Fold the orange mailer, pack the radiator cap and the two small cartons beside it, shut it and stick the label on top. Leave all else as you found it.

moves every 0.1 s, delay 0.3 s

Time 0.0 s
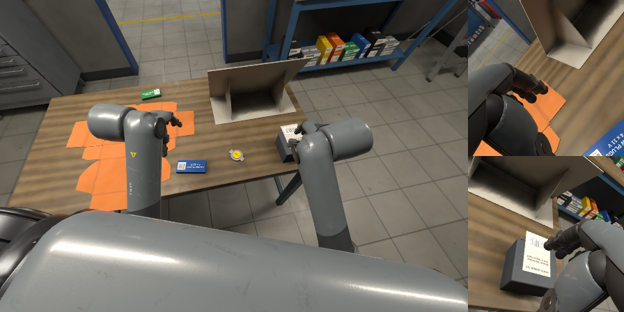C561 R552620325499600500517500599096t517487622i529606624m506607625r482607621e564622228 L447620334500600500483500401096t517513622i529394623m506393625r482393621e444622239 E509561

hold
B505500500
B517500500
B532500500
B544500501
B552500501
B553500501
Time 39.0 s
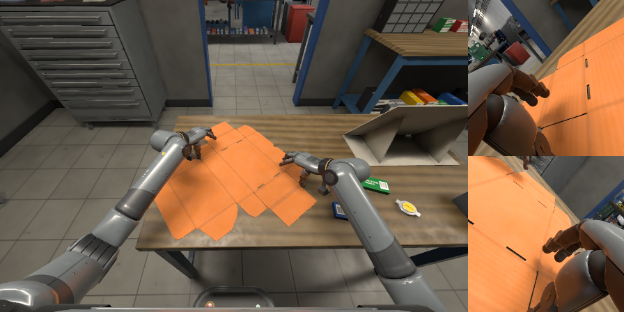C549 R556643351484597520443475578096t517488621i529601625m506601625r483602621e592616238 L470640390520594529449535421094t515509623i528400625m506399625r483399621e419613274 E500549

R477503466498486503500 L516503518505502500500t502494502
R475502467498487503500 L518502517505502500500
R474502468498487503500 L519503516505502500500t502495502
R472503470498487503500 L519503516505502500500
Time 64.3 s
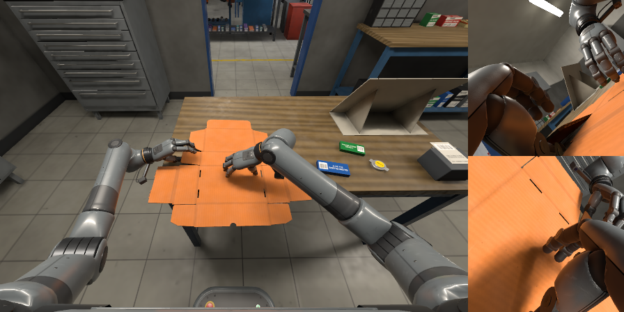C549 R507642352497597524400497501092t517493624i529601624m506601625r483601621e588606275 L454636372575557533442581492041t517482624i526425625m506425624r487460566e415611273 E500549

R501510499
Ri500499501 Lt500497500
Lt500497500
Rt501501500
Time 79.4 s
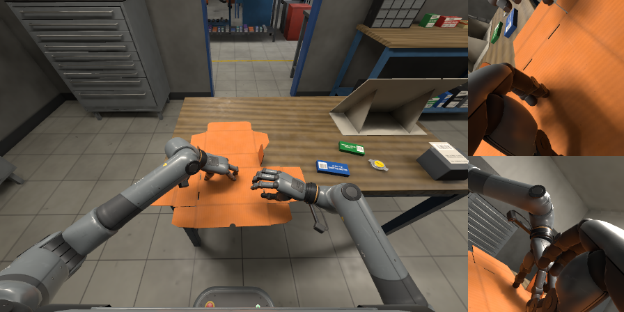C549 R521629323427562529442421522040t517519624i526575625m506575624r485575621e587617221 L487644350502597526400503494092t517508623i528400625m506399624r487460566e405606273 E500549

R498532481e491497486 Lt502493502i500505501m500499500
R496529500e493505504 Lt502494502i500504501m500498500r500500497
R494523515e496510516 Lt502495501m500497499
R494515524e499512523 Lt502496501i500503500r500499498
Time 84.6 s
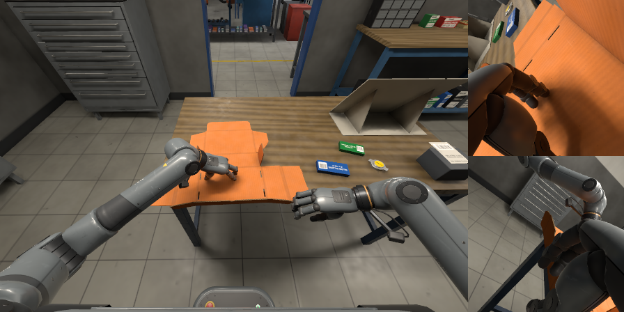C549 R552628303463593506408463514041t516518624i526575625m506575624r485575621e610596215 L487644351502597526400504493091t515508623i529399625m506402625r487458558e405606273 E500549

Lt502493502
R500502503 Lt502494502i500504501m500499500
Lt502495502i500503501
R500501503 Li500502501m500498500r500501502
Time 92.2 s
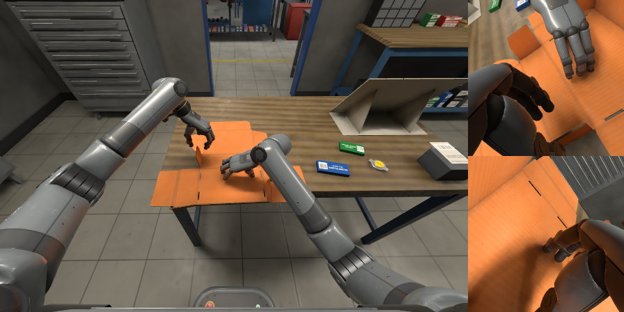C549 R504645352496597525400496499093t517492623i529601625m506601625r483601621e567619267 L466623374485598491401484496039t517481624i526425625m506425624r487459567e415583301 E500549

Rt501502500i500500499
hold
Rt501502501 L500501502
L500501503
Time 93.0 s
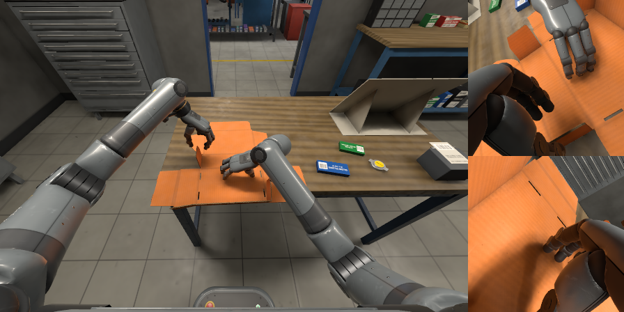C549 R504645352496597525400496500093t516491623i529601624m506601625r483601621e567619267 L466623374485598491401484496039t517481624i526425625m506425624r487459567e415583301 E500549

R501512500 L500506501t500494500i500505500m500504500
R501514500t502503501i500499500 L500514500500500501500
L500518499499500502500t500495500i500505500m500504500
Rt502504501 L500518501t500496500i500505500m500504500
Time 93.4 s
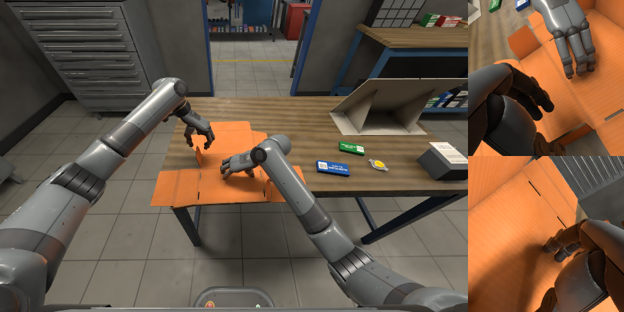C549 R504645352496597525400496500093t516492623i529601625m506601625r483601621e567619267 L466623374485598491401484496039t517481624i526425625m506425624r487459567e415583301 E500549

L500516502t500496500i500505500m500504500
L500512502t500496500i500505500m500504500
R501515500i500498501 L500508502t500496500i500505500m500504500
L500505502t500496500i500505500m500504500
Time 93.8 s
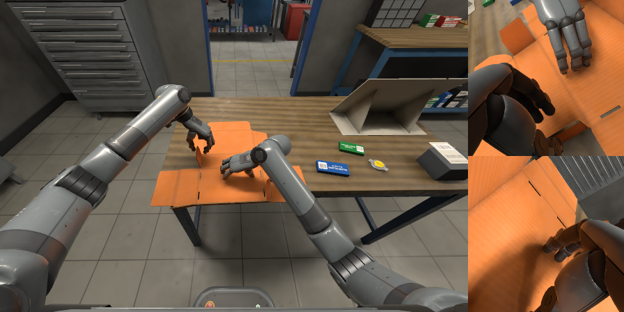C549 R504645352496597525400496500093t516492623i529601624m506601625r483601621e567619267 L466629374483598490402482496027t517474624i525431625m506430624r487459567e416585301 E500549

Rt503505502 Lt500495500i500505500m500504500
Lt500495500i500505500m500504500
Lt500495500i500505500m500504500
Rt503505501 Lt500495500i499505500m500505500
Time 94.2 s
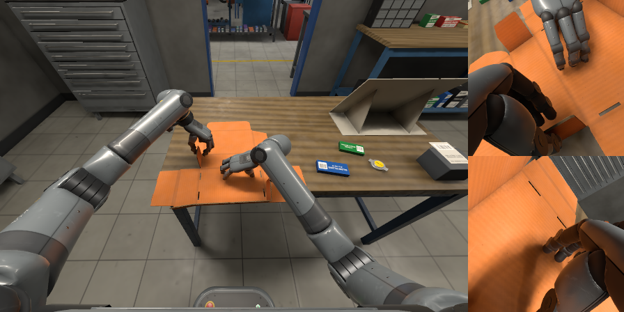C549 R503645352496597525400496500093t516491623i529601625m506601625r483601621e567619267 L466632374483598490402483496017t517470624i525438625m506435624r487459567e416586300 E500549

Lt500495500i499506500m500505500
Lt500495500m500505500
Rt503505502 Lt500499499m500505500
Rt503504502 Lt500500499i500501499m500505500
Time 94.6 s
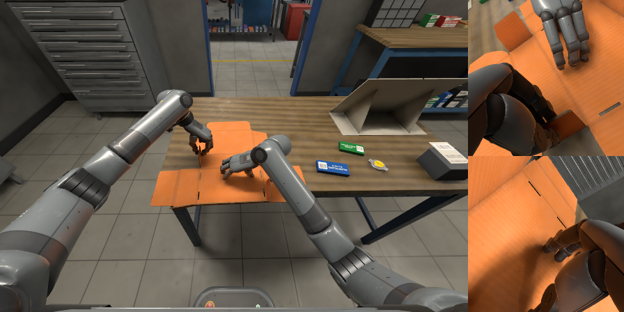C549 R503645352495597525400495499092t516492623i529601625m506601625r483601621e567619267 L466632373483598490402483496006t517464624i524444625m506440624r487459567e416586300 E500549

Lt501493498i500505498m500501499
Lt502485496i499507498m500503498r500500498
Lt503478492i499510496m500505496r500500497
Lt503478492i499512496m500508496
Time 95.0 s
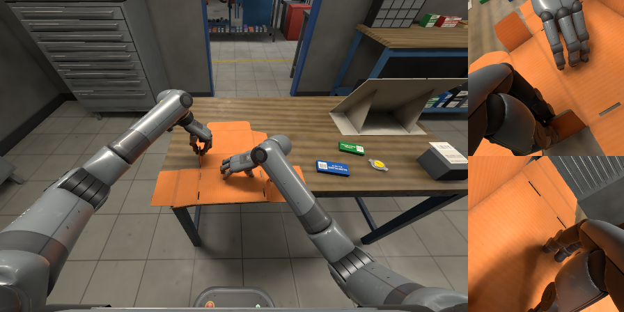C549 R504645352495597525400495499092t516492623i529601625m506601625r483601621e567619267 L466632374483598490402483496001t516464624i524446625m506446625r487459567e416586300 E500549

Rt503506501i500498500 Li499513495r500500497
Lt503480492r500500497
Rt504506501
Rt504507502 L500502503500500500500r500500497
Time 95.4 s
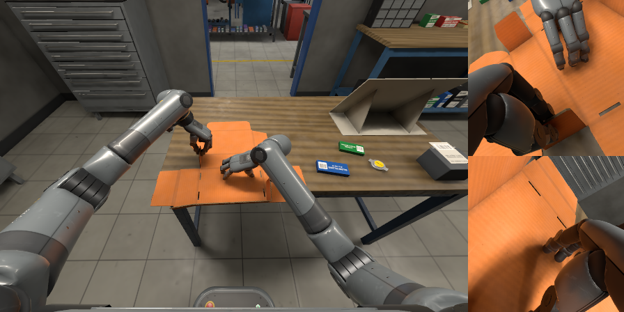C549 R504645352496597525400496500092t516492623i529601625m506601625r483601621e567619267 L466632373483598490402483496000t517461624i524447625m506446624r487459564e416586300 E500549

L500502502500499500500
L500500498501498501500
L500499493503497502500r500499498
Rt504508502 L501499489507497503500
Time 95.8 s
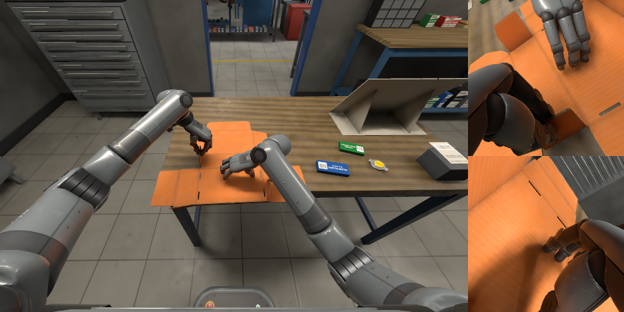C549 R504645352496597525400496500093t516491623i529601624m506601625r483601621e567619267 L466632374483598490402483496000t517461624i524447625m506446624r487459561e416586300 E500549

Ri500497501 L502500486511497503500
L503502484513497503500r500499498
L502504483513497503500
Rt504508502 L502506482513496502500
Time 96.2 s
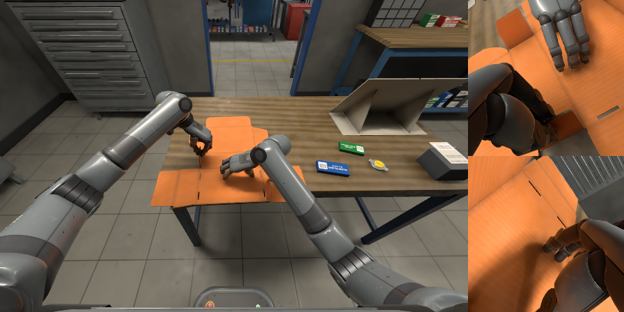C549 R503645352496597525400496499093t517491623i529601624m506601625r483601621e567619267 L467631371481598496402481491000t516461624i524447625m506446624r487459558e412589296 E500549

L502509481513495502500
L502512481514495501500
Ri500496501 L502515482514495501500
Rt505508502 L501517483513495500500
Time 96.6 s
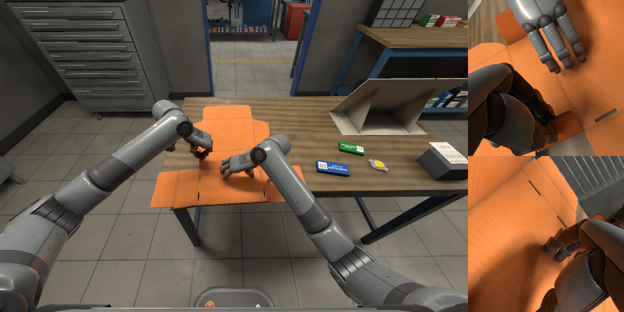C549 R503645352496597525400496499093t516492623i529602624m506601625r483601621e567619267 L467630365477596517404480481000t515461624i524447625m506446624r486458556e403593286 E500549

Ri499495501 L500519485512495499500
L499520488507495497500
Ri499495502 L499520491502495495500
L498519494500495494500
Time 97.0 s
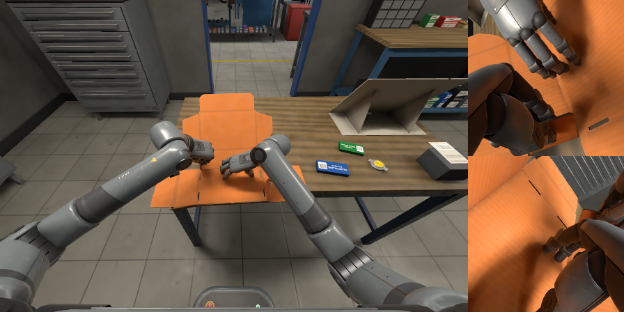C549 R503645352496597525400496499093t516492623i529602624m506601625r483601621e567619268 L469631359475589538406486469000t514461623i524448625m506446624r486458556e397599274 E500549

Ri499494502 L497519496499496494500
L496518497499497495500
Rt506508502 L496518499499498496500
Ri499495500 L496519501
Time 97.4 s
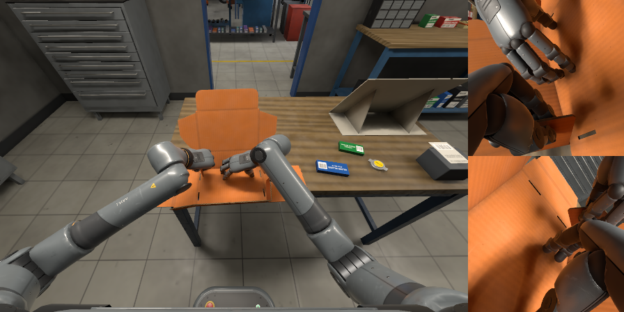C549 R503645353496597525400496499092t516492623i529601625m506601625r483601621e567619268 L470633355477587545407495463000t513460623i524448625m506446623r486458556e396604264 E500549

L496520503
Rt506509502
hold
L495512507498500500500
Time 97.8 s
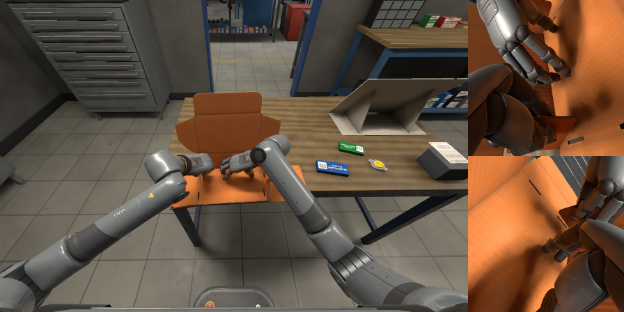C549 R503645353496597525400496499092t516492623i529601625m506601625r483601621e567619268 L470636352482587546409503460000t514460623i524448625m506446624r486458556e395606259 E500549

Ri499493502
Rt507509502
Rt507508502i499492502
R501513501t503508502i499491501m500497500r500495500 L495513506t505475489i499514493m500510495r500500501
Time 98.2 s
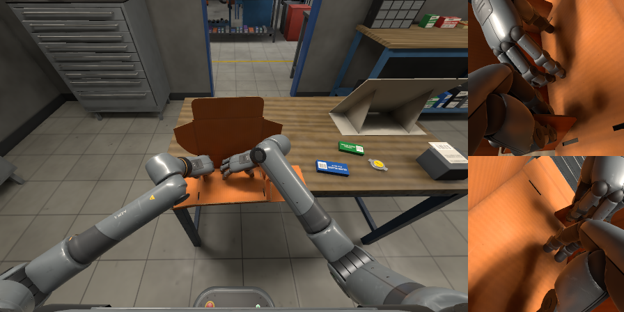C549 R503645353496597526400496499093t516492623i529602624m506601625r483601621e567619268 L470638352483588545408503460000t515460623i524447625m506446623r486458556e395606259 E500549

R500505501499500500500t501511501i499488501m500491500r501490500 L495515503t507463480i498521489m500516491
R500493500500500500500t501514501i499485501m500488500r501487500 L495516501t508461477i498522488m500517490
R500473501t501512500i499486500m500488500r501489500 L496514501i498523489
R499453501t500508499i500496500m500495500 Lr500500499
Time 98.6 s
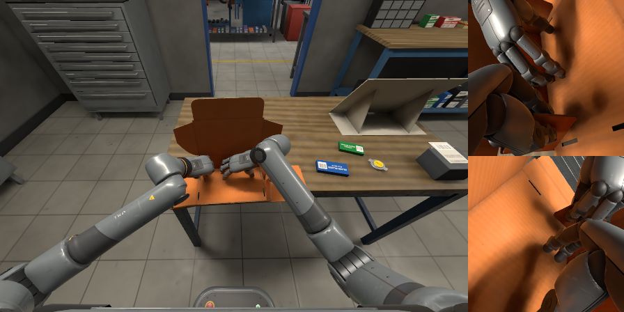C549 R503645353496597525400496499093t516492623i529602624m506600625r483600621e567619268 L470638351483588545408503460000t515460623i524447625m506446623r486458556e395606258 E500549

R500447501t500502499i500496500m500495500e497491517
R504452501499501501500i500498500m500499500e497492516
R516465498498502504500t500516499i499489499m500494499e503497505
R530480495496503507500t500502500i500499500m500499500
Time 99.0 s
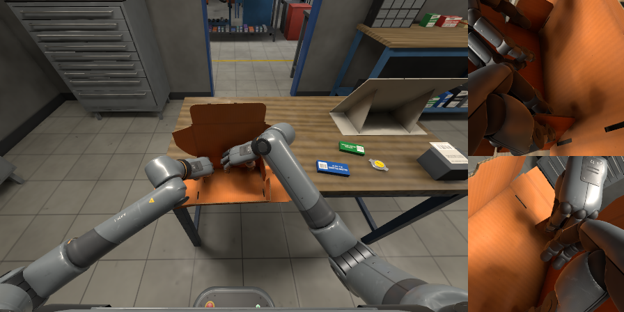C549 R503630351496597526400496499063t517507624i527587625m506587625r484585621e568618270 L470639350483587546408503460000t514459623i524447625m506446623r486458557e395606256 E500549

R543495491494504509500
R551503490494505511500
R554506489494506512500
R554507489493506512500e510507473
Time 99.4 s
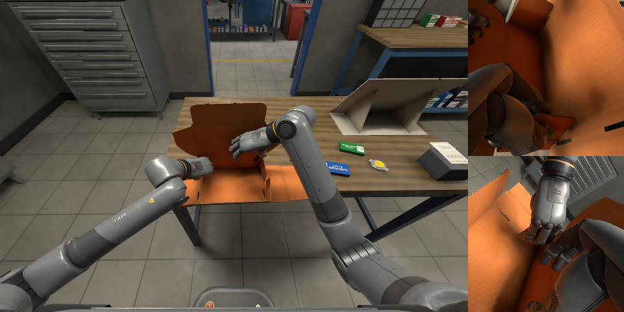C549 R513616349489597523401488503052t517514623i527581625m506583624r484585621e569616271 L470639350483587546408503460000t514459623i524447625m506446623r486458556e395606256 E500549

R554507489493506511500e508505477
R553508489493506511500e509503479
R551510488494505512500e518499477
R546513487495505513500e520498475
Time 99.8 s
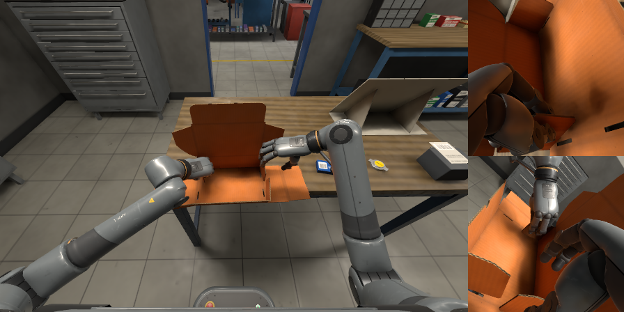C549 R533618344475595517404473512058t517510623i527584625m506584625r484585621e575620259 L470639350483587546408503460000t514459623i524447625m506446623r486458556e395606256 E500549

R539520484499505514500
R532527481503505516500
R526531480505506517500
R524533479506506518500
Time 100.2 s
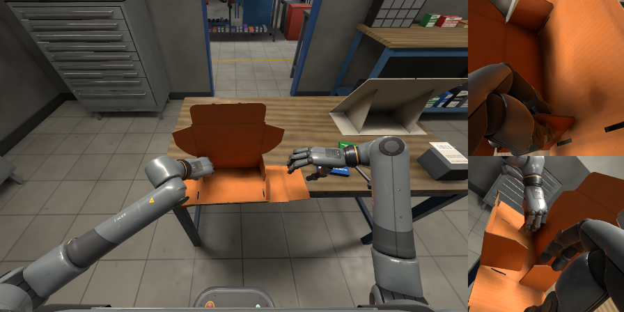C549 R556622336457589513414455523058t517510623i527584625m506584625r484585621e581620249 L470639350483587546408503460000t514459623i524447625m506446623r486458556e395606256 E500549

R523534479506505517500
R523534479505505517500
R523534479505505517500e503498487
R520531481505505515500e507497491
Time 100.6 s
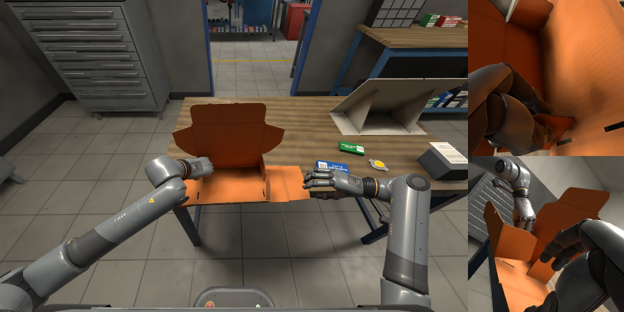C549 R568635326436573525431431524058t517510623i527584625m506584625r484585621e577623236 L470639350483587546408503460000t514459623i524447625m506446623r486458556e395606256 E500549

R512518490503503509500
R503507498
hold
hold
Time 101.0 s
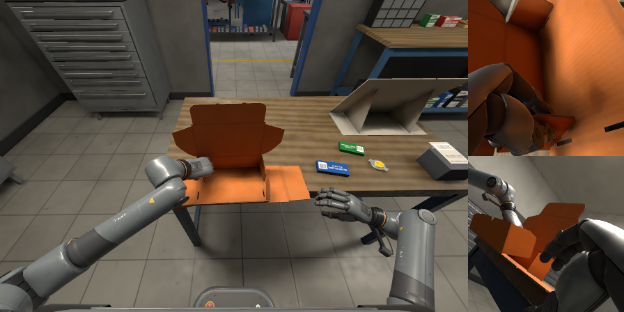C549 R576648318423553536452415522058t517509623i527584625m506584625r484585621e576623230 L470639350483587546408503460000t514459623i524447625m506446623r486458556e395606256 E500549

hold
hold
hold
R499500501
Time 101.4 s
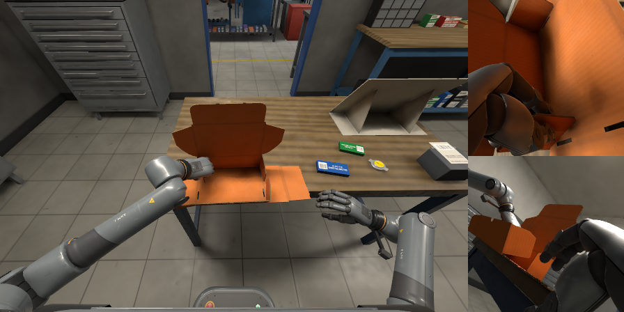C549 R577648317423553536452415522058t517509623i527584625m506584625r484585621e577623230 L470639350483587546408503460000t514459623i524447625m506446623r486458556e395606256 E500549

hold
hold
R499504502500500501500
R494519501502503505500
R489535501505507510500e495502503
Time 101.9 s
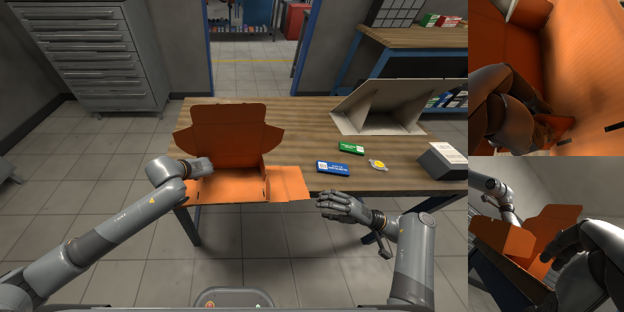C549 R577648317423553536452415522058t517509623i527584625m506584625r484585621e576623230 L470639350483587546408503460000t514459623i524447625m506446623r486458556e395606256 E500549

R487537504505507510500e498502507
R486529507504504508500e497502513
R482516511502502504500e497501510
R479505513e499500501
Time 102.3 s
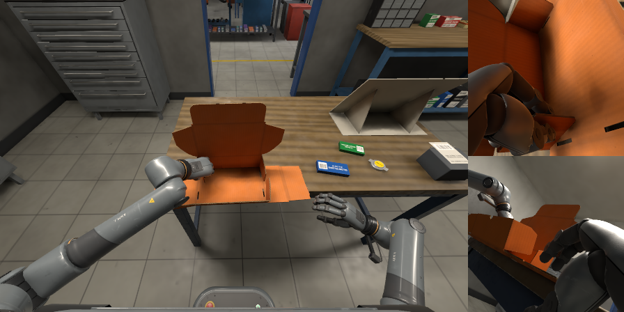C549 R574655317421545542460411521058t517509623i527584625m506584625r484585621e575623231 L470639350483587546408503460000t514459623i524447625m506446623r486458556e395606256 E500549

R485490509e498500491
R492477504500499499500
R495470503502495497500
R496469504504490495500r500499501
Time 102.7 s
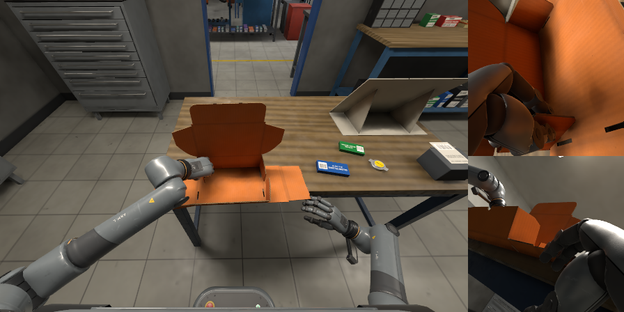C549 R566663321420537547468407519058t517509623i527584625m506584625r484585621e574624235 L470639350483587546408503460000t514459623i524447625m506446623r486458556e395606256 E500549

R496472505505486493500
R496477506505485491500
R496480506505485490500
R495482506505485489500e522491514
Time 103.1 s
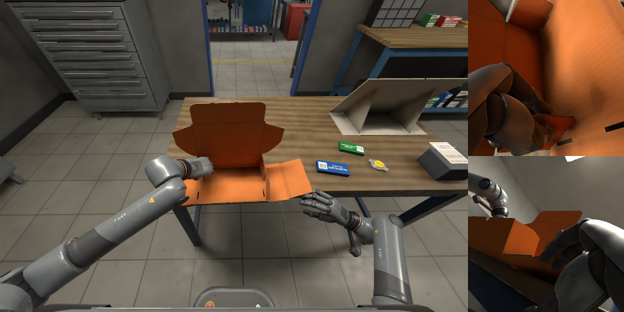C549 R564651323418540542462408513058t517509623i527584625m506583625r484584621e575624232 L470639350483587546408503460000t514459623i524447625m506446623r486458556e395606256 E500549

R494484506505485489500m500502500r500501500e527488513
R493485507504486489500e527486514
R492486513503490490500r500501499e523487516
R490487520502494491500m500499500e515489518
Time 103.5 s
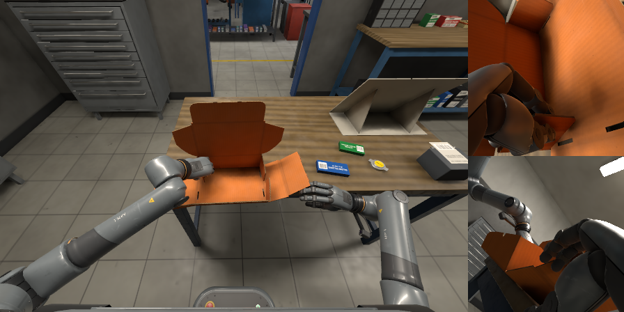C549 R562642324417550526448415496058t517509623i527584625m506583624r484583622e583621237 L470639350483587546408503460000t514459623i524447625m506446623r486458556e395606256 E500549

R488487526501498491500r500501499 L497509501
R488488528500501492500r500501500 L498506501
R493493519500502495500
R498498507m500501500 L499506500
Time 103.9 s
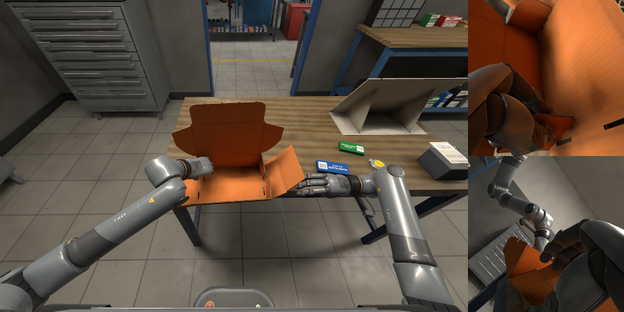C549 R559636328422561516437424482058t517509623i527584625m506584624r484584621e592615244 L469639350483587546408503460000t514459623i524447625m506446623r486458556e395606256 E500549

hold
hold
hold
Rm500501500
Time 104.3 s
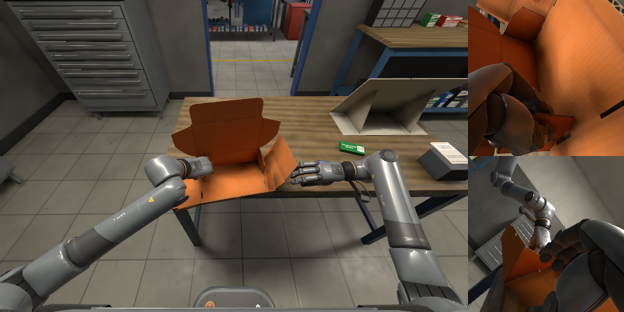C549 R557632335428567517431430483058t517509623i527584625m506583624r484585621e593614249 L469639350483587545409503460000t514459623i524447625m506446623r486458556e395606256 E500549

hold
R499501499
Rr500500501
R500500500
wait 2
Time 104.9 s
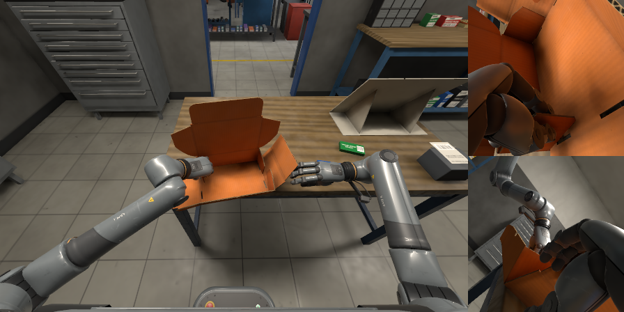C549 R556632335427567517431429483058t517509623i527584625m506584624r484584621e593614249 L469639350483587545409503460000t514459623i524447625m506446623r486458556e395606256 E500549

hold
Rt500495500i500505500m500505500r499506499 L499502500
R499500503499499499500t500490500i501511500m500510500r499512499 L499498500
R497496514497496497500t500487500i501513500m500512500r499515499 L500498500
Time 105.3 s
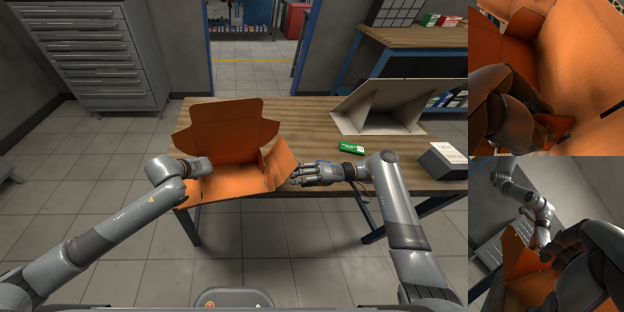C549 R557632335427567517431429483058t517509623i527584625m506584624r484584622e593614249 L469639350483587545409503460000t514459623i524447625m506446623r486458556e395606256 E500549

R494491525495493495500t500491500m500510500r499514499
R492489530493492493500m500508500r500505500
R491490527492493492500m500506500r500499500
R487488513491496490500m500505500
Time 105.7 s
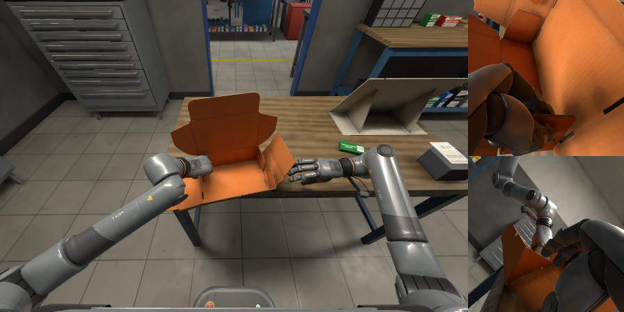C549 R556631339429569512430431482080t517498623i528596625m506593625r483597621e593613253 L469638350483588545409502459000t514459623i524447625m506446623r486458556e395606256 E500549

R483487500491499489500 L500503499
R488491496495501493500 L499509499
R496497498498501497500 L500515499
Rm500501500 L499514500
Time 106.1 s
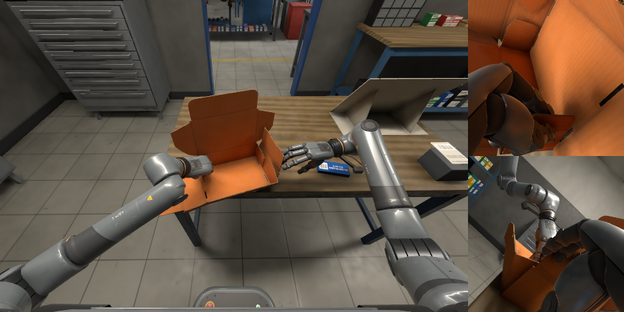C549 R551627346438578496423438484086t517496623i528597625m506599625r483598621e593606268 L469638350483588544409502459000t514459623i524447625m506446623r486458556e395605256 E500549

hold
Rm500500499 L498512501
Rm500499499
Rm500499500
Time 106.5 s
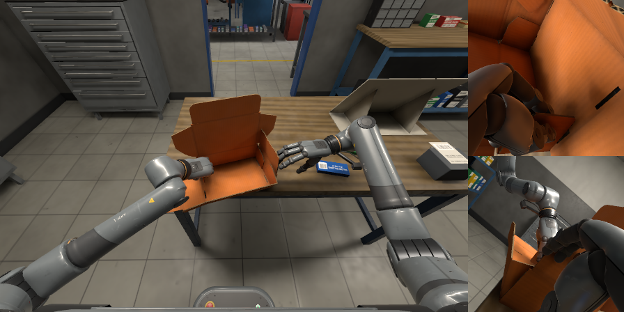C549 R549625346442581494420441487086t517496623i528598625m506600625r483598621e594606269 L469639350483587546409503460000t514459623i524447625m506446623r486458556e395606256 E500549

Rm500499500
R499501503
Rm500499500
hold
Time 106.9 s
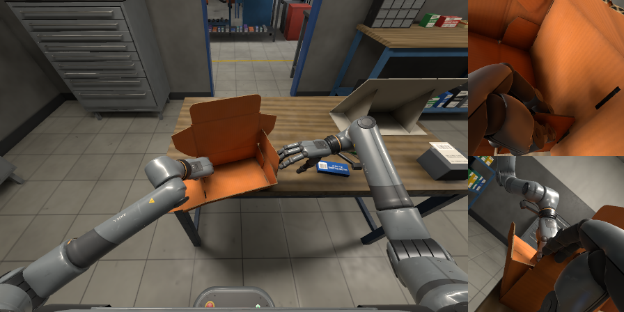C549 R549625346442581494420441487086t517496623i528598625m506599624r483598621e594606269 L469639350483587546409503460000t514459623i524447625m506446623r486458556e395606256 E500549

hold
R504502504499501501500 L498514501
R508502505496503502500 L498517501
R505502503492507504500
R499502501489510506500 L498517501
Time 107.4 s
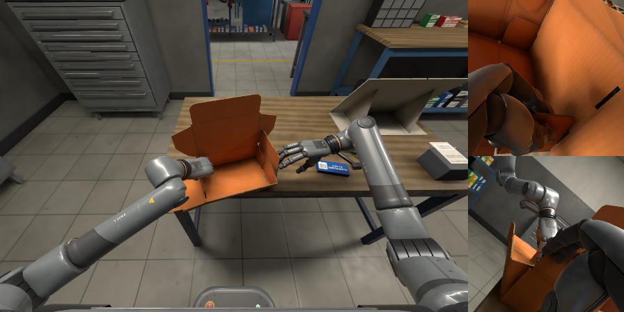C549 R549625346442581494420441487085t517496623i528597625m506598624r483598621e594606269 L469639350483587546409503460000t514459623i524447625m506446623r486458556e395606256 E500549

R496503500487511507500
R496503500486511508500
R496503500487511508500
R495502500487511507500
